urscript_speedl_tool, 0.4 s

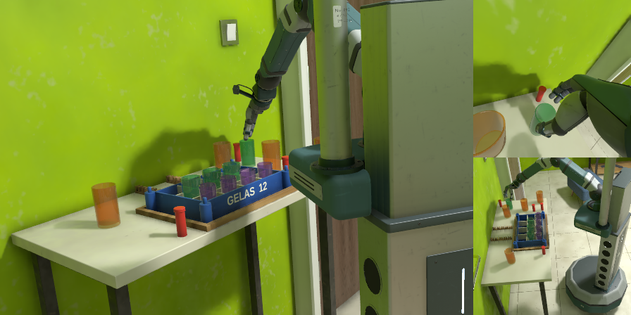R 8 301 1665, -34 94 2, 6 0 100, 59, tips 15 10 125, 21 84 126, 4 84 125. Base. Camera 411, -2 22 98, 100 8 0

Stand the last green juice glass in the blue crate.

speedl(in_tool([-0.022, 0.000, 0.055, 0.00, 0.00, 0.00]), a=5)
rq_move(98)
set_thumb([0.000, 0.000, 0.000])
set_index([0.000, 0.000, 0.000])
set_middle([0.000, 0.000, 0.000])
set_base([0.000, 0.000, 0.000])
